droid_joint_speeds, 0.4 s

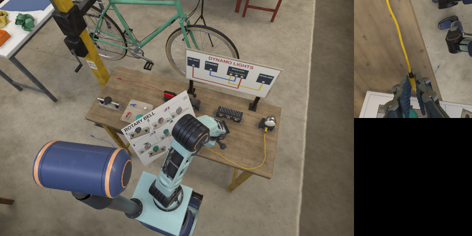R joints 21 21 -4 129 28 39 -132, 367 -71 931, 3 29 -96, -100 9 0, 10. Torso joints 384. Base. Camera -75 -128 2066, 43 19 -88, 33 -94 -4

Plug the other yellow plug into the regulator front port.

[-0.12, -0.01, -0.11, -0.10, 0.22, -0.13, 0.77, 1.00, 0.000, 0.000, 0.000, 0.000]
